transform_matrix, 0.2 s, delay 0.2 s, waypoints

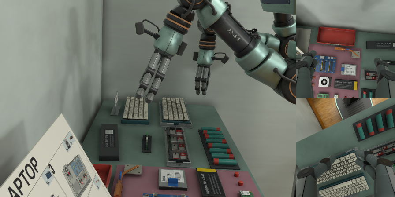R 248 -257 943, 0 0 -100, 38 92 0, 45, tips 0 -32 146, 12 31 147, -12 30 147. L 479 238 1057, 41 0 -91, 0 -100 0, 126, tips 0 75 145, 12 -74 147, -12 -74 147. Base. Camera 505 1089 1255, -4 -97 -26, -100 3 5
right matrix: -0.923 0.384 0.002 0.248 0.384 0.923 0.002 -0.257 -0.002 0.003 -1.000 0.943; gripper: 0.045; thumb: 0.000 -0.032 0.146; index: 0.012 0.031 0.147; middle: -0.012 0.030 0.147
left matrix: 0.914 0.001 0.406 0.479 0.000 -1.000 0.003 0.238 0.406 -0.003 -0.914 1.057; gripper: 0.126; thumb: 0.000 0.075 0.145; index: 0.012 -0.074 0.147; middle: -0.012 -0.074 0.147
base: 0.000 0.000 0.000

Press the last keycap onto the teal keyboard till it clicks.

right matrix: -0.924 0.383 -0.002 0.238 0.383 0.924 0.003 -0.252 0.002 0.002 -1.000 0.945; thumb: 0.000 -0.031 0.146
left matrix: 0.914 0.001 0.406 0.480 -0.001 -1.000 0.004 0.238 0.406 -0.004 -0.914 1.057
base: 0.000 0.001 0.000
